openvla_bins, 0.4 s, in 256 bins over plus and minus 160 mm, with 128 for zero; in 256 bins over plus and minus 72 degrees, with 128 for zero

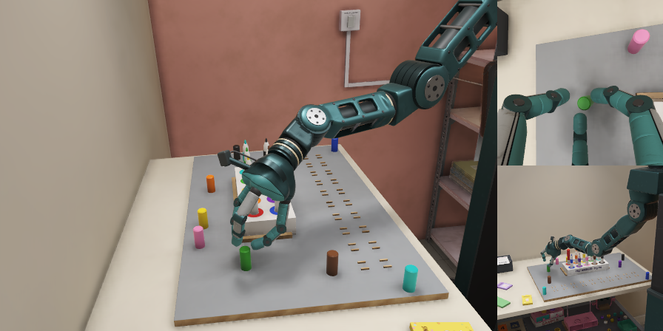R -8 130 720, -41 90 15, 43 5 90, 32, tips 0 -24 152, 21 12 152, -21 12 152. Camera 498, -6 -91 -41

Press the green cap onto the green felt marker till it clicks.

129 132 130 128 127 128 55 128 128 128 128 128 128 128 128 128
